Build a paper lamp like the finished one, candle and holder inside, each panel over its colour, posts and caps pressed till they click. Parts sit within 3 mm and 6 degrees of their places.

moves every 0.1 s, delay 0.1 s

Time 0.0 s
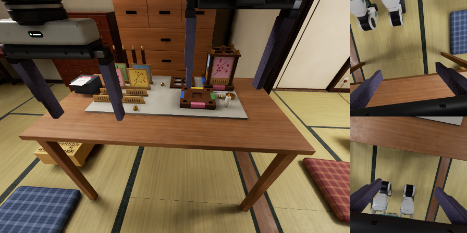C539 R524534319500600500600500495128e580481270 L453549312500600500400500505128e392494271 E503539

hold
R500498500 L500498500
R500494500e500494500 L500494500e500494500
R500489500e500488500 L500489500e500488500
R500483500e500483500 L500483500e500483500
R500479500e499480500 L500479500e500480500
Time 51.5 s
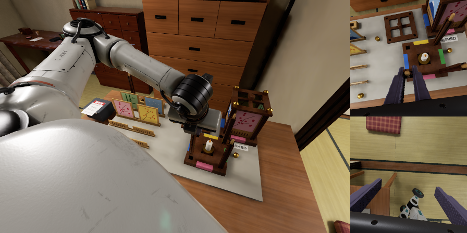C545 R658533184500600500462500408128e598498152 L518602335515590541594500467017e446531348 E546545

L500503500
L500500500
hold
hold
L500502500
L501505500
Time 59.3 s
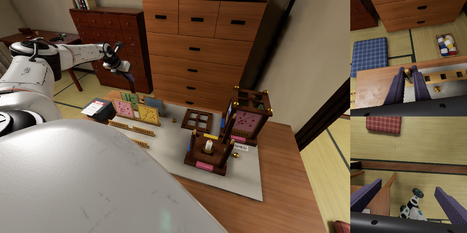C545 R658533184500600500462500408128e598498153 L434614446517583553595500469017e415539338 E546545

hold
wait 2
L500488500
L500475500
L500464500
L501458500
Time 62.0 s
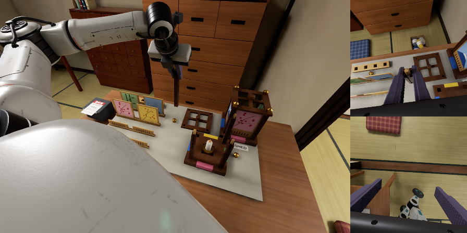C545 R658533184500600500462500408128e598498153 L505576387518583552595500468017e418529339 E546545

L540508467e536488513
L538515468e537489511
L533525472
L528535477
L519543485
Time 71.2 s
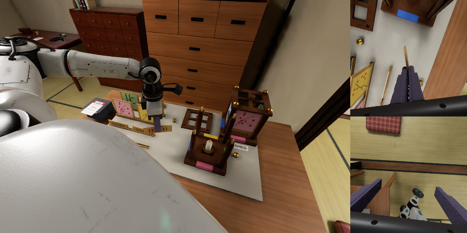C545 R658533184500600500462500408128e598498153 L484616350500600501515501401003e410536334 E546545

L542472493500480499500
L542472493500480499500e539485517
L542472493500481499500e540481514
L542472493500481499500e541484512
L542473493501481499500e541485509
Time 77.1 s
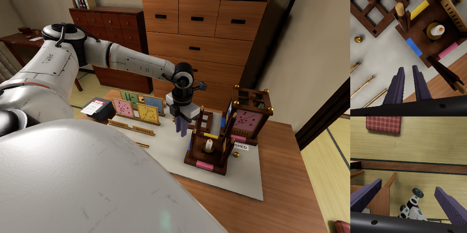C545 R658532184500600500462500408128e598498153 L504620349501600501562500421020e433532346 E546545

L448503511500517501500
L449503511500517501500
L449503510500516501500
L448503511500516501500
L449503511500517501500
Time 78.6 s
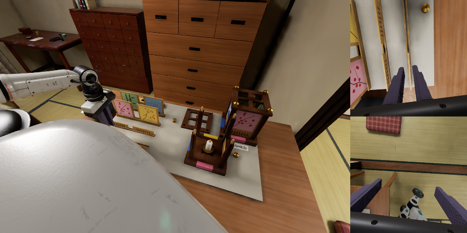C545 R658533184500600500462500408128e598498153 L421632366501600500474500403020e385542304 E546545

L492522502
L498512500
hold
hold
hold
L500508500
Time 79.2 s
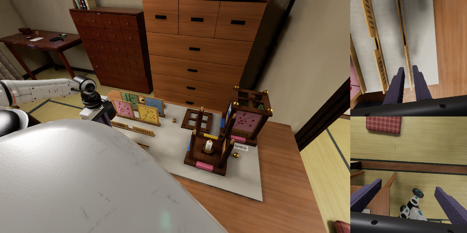C545 R658533184500600500462500408128e598499152 L417640367501600501470501405020e385543305 E546545

L500516501
L501518501499501501500
L500515500499501501480
L500509500
L500503500
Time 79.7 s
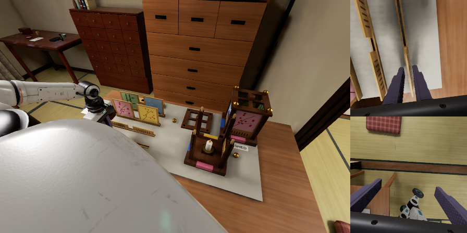C545 R658533184500600500462500408128e598499152 L417647367500600499469499405020e387543309 E546545

hold
hold
L500500500
hold
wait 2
L500487500
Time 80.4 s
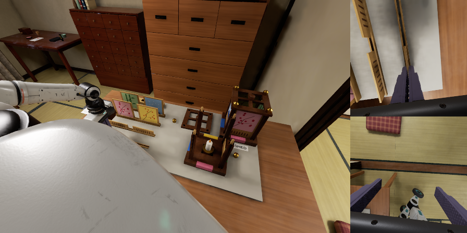C545 R658533184500600500462500408128e598499152 L417648367500600500469500405003e387543309 E546545

L503474500e493501487
L517468499e496502492
L534468498500500500500
L545473498
L550479497
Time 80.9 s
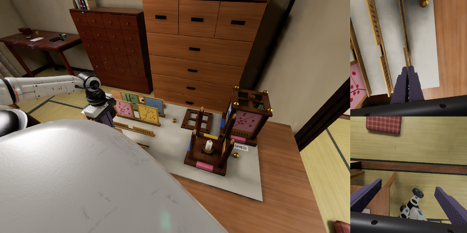C545 R658533184500600500462500408128e598499153 L425635367500600500469500405003e386543307 E546545

L552480497499501499500
L552480496
L551481496
L551481497500500498500
L551480497
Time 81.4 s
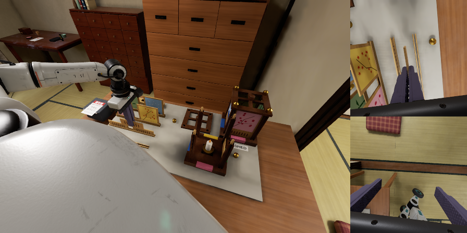C545 R658533184500600500462500408128e598499152 L452624365500600500468500405003e394540320 E546545

L552480497
L552480497
L552480497499500499500
L551480497
L551480497500501499500e538486521
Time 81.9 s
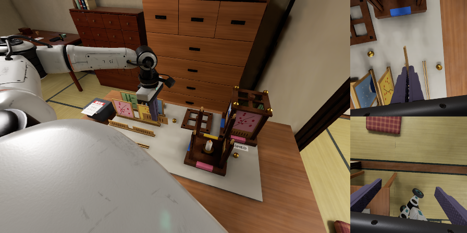C545 R658533184500600500462500408128e598499152 L481612363502600499468500405003e411535335 E546545

L551480497
L551479497500500499500
L551480497
L551481497500500498500
L552481497
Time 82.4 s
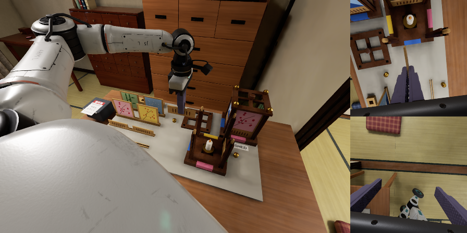C545 R658532184500600500462500408128e598498153 L509601361502600499468499405003e435527346 E546545

L551480497
L551480497500501499500
L549482497
L537491497e535491496
L522500499e521496497
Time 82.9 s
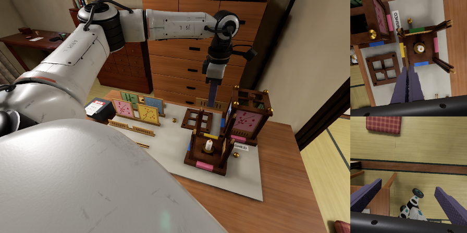C545 R658532184500600500462500408128e598498153 L537590359504600498467499406003e461522347 E546545

L510502500
hold
hold
hold
hold
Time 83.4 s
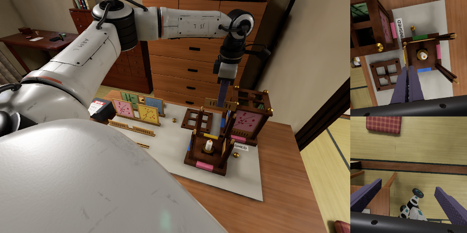C545 R658533184500600500462500408128e598498153 L544590359504600498467500406003e467521346 E546545

L499504501
L498508501
L498515501
L499522501
L500528500501500502500
L500533500501500503500
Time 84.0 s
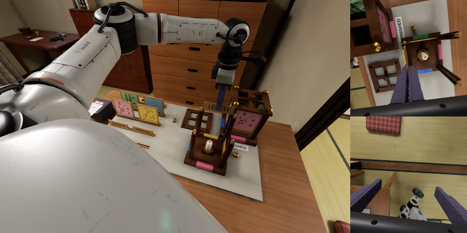C545 R658533184500600500462500408128e598498153 L543596359505600498467500406003e466524347 E546545

L500542500501500503500
L500550500501500502500
L500553500501499501500
L500552501
L500549500e511521498
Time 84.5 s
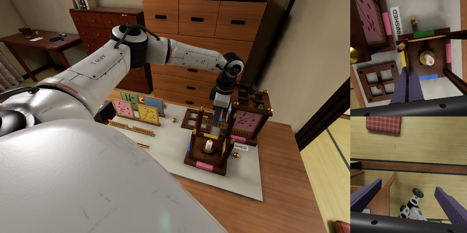C545 R658533184500600500462500408128e598498153 L543620359500600500467500405003e472534347 E546545

L500543500
L500531500
L500519500
L500509500
hold
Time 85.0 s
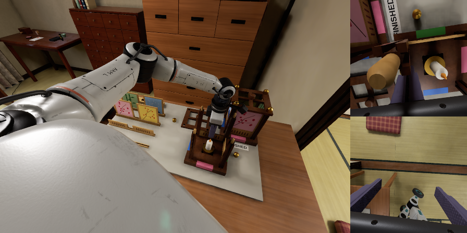C545 R658532184500600500462500408128e598498153 L543640359500600500468500405003e476542346 E546545

hold
hold
L500501500500500500512
hold
hold
hold
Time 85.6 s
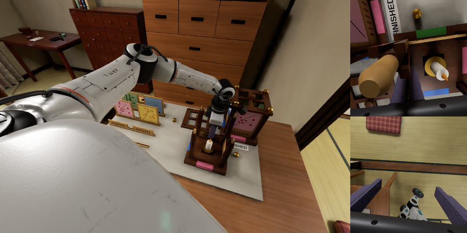C545 R658532184500600500462500408128e598498153 L543640359500600500468500405013e476543346 E546545

hold
hold
hold
L500487500
L500473500
L500459500
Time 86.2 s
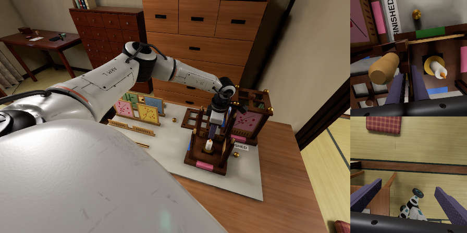C545 R658532184500600500462500408128e598498153 L543636359500600500468500405015e475542346 E546545

L500452500500500501505
L500448500
L500448500
L499448500e494474499
L497449500
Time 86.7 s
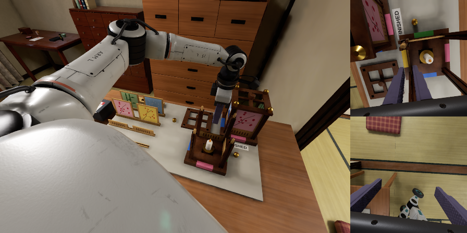C545 R658532184500600500462500408128e598498153 L543609359500600501468501405020e471530347 E546545

L488453502
L477461504
L463480506499499500500
L454500508
L452515509
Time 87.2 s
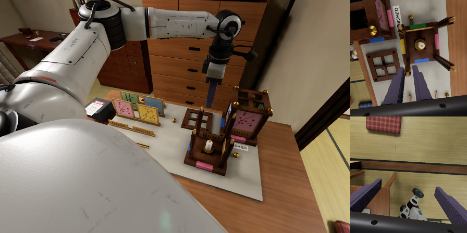C545 R658533184500600500462500408128e598498153 L531591361500600500468500405020e459521347 E546545

L454523508
L455527507
L455527507
L456526507
L456527507e463511489
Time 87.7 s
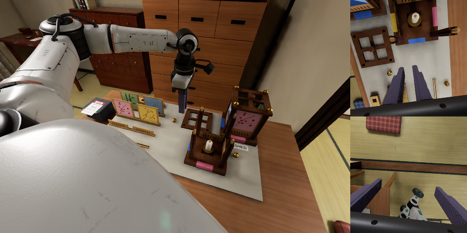C545 R658533184500600500462500408128e598498153 L505604365500600500468500405020e435528346 E546545

L456527508e464510487
L455526508e468510486
L455526507500499500500e469509484
L456526508
L456527507
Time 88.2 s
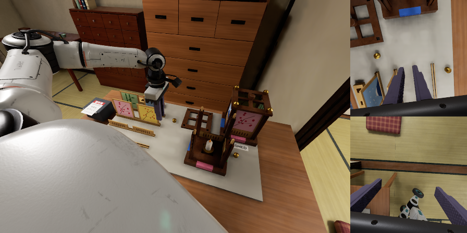C545 R658533184500600500462500408128e598498153 L481619370501600500469500405020e416534339 E546545

L456528507
L459530507
L465532506
L478529504
L491522502
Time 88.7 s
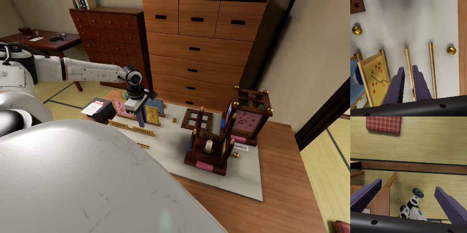C545 R658532184500600500462500408128e598498153 L459635373500600500469500405020e405538331 E546545

L498512500
hold
hold
hold
L501508501
L501516501
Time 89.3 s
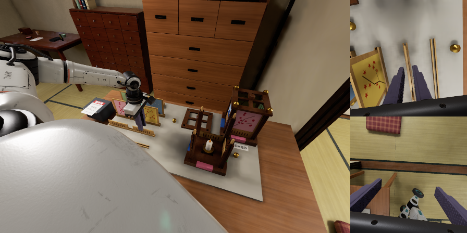C545 R658533184500600500462500408128e598498153 L458640373500600500469500405020e406538331 E546545

L500517500
L500515500500500500480
L500509500
L500504500
hold
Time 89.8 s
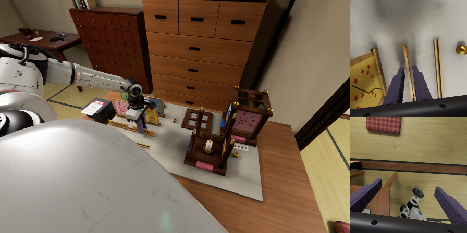C545 R658533184500600500462500408128e598498153 L458647373500600500469500405020e409539334 E546545

hold
hold
hold
hold
L500487500
L502473499500498500500
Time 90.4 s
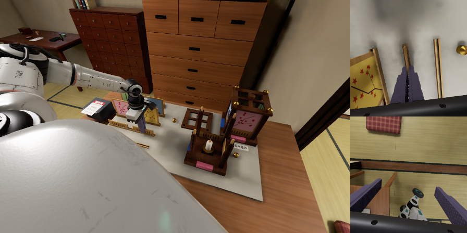C545 R658533184500600500462500408128e598498153 L458647374500600500469500405003e409539334 E546545

L513464495500490500500
L525462490500482500500
L535464487501476500500
L540467485501472500500
L542469484500470499500
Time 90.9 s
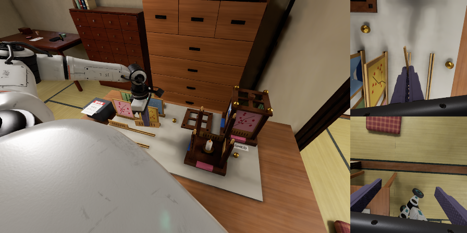C545 R658533184500600500462500408128e598498153 L468629370501600501493501400003e407537332 E546545

L542469484500470499500e521491513
L541469484500470499500e525489515
L541469484500470499500e526487514
L541469484500470499500
L542469485501470498500
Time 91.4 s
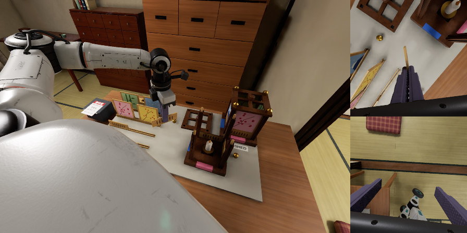C545 R658533184500600500462500408128e598499152 L491612361501600503548502412003e419533340 E546545

L542469485500470498500
L541469484500470498500
L541469484500470498500
L539472485500473498500e537481505
L529482489500483499500
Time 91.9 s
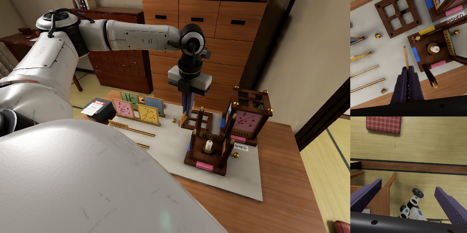C545 R658533184500600500462500408128e598499153 L514595352502600504588501452003e438525346 E546545

L518494493500492500500
L508500497
L503501500
L500501500500500499500
L500500500
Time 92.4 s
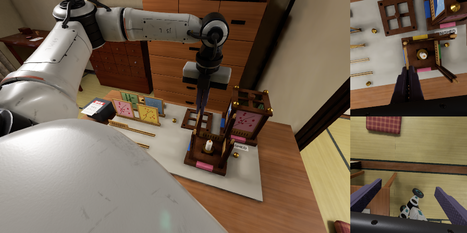C545 R658533184500600500462500408128e598498153 L523590349501600505595500467003e447521347 E546545

L500500500
L500503500
L499506500
L499511500
L500516500
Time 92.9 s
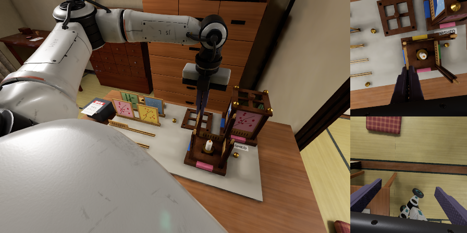C545 R658533184500600500462500408128e598498153 L523591349502600505595500467003e446521347 E546545

L500520499
L500523500
L500530501497500501500
L500538501495500501500
L501544501e508514502
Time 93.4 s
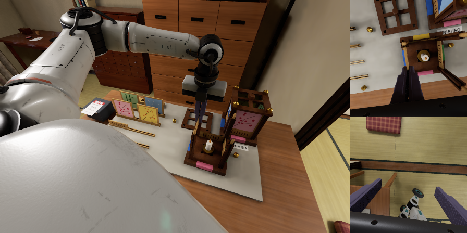C545 R658533184500600500462500408128e598498153 L523603349501600503595500467003e448526348 E546545

L501546501500500500500
L500547500
L500547500
L500542501
L500534500
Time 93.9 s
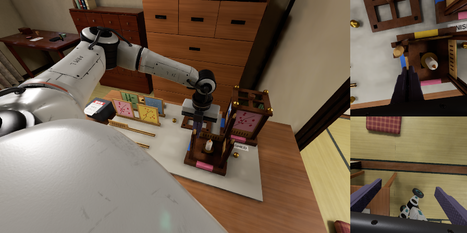C545 R658532184500600500462500408128e598498153 L523629349500600500595500467003e453535349 E546545

L500525500
L500516500
L500507500
L500502500
hold
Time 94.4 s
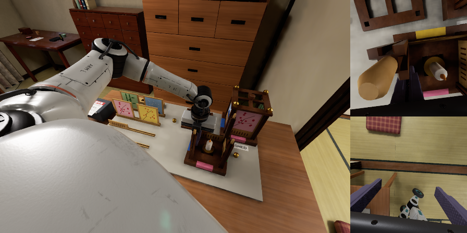C545 R658532184500600500462500408128e598498153 L523640349500600500595500467003e455540349 E546545

hold
L500502500500500500512
hold
hold
hold
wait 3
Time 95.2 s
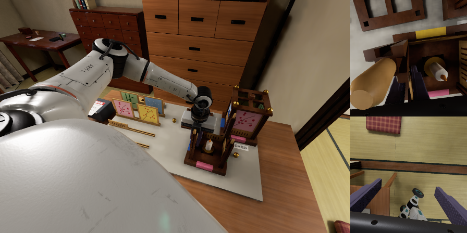C545 R658532184500600500462500408128e598498153 L523641349500600500595500467015e455541349 E546545

hold
L500487500
L499474501500501500500e493484501
L492463503500505500500
L483460505500510500505
L470470510500516500500
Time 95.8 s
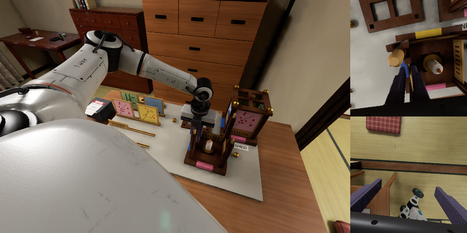C545 R658532184500600500462500408128e598498153 L522631350500600501593500464015e452535349 E546545

L459484514500520501500
L453496517500521501500
L452503517500521501500
L452507517500522500500
L452508517500522500500
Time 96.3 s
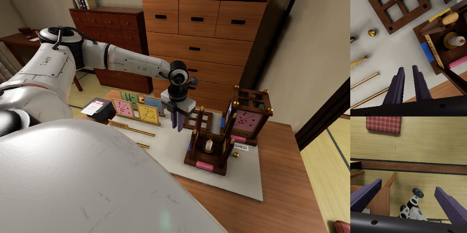C545 R658532184500600500462500408128e598498153 L500623357501600501575500434020e429533344 E546545

L453509517500521501500
L453509517500521501500
L452509517500522501500
L452508517500522501500
L453508517500522501500
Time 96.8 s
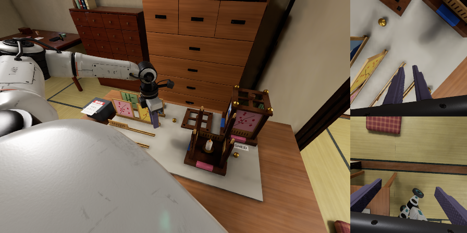C545 R658532184500600500462500408128e598498153 L474627367501600500542500409020e409537334 E546545

L453508517500522500500
L452509517500522500500
L452509517501522501500
L453508517501521501500
L453508517500521500500
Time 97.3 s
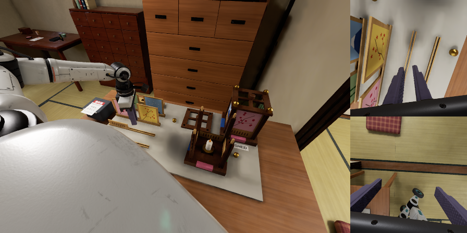C545 R658532184500600500462500408128e598498153 L447632376501600500502500400020e398538325 E546545

Re500500499 L453509517500520500500e493504492
L456509516500518501500
L470511511501511501500
L484513506
L494508503500501500500
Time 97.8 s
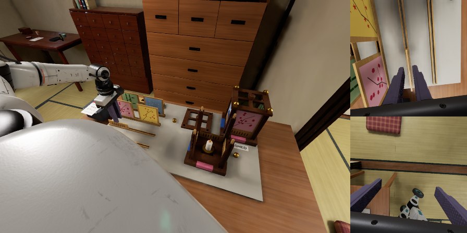C545 R658532184500600500462500408128e598499153 L424637384501600500470500404020e396539322 E546545

L499503501500501500500
L500500500
hold
L500501500
L500508500
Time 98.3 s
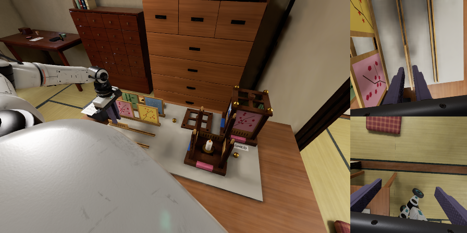C545 R658533184500600500462500408128e598499153 L422640385501600500469501405020e396539322 E546545

L500515499
L500517499
L500515499500500501480
L500509499
L500504500
